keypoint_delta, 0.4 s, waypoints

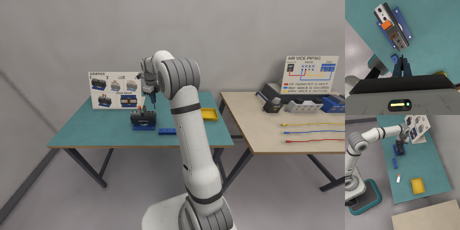R -119 455 648, 1 100 0, 43 0 90, 4. Base. Head -17 41. Camera 669, 0 66 75, 100 0 0

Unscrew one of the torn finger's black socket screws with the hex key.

R485513510500501504499501495 B500500500 E500500
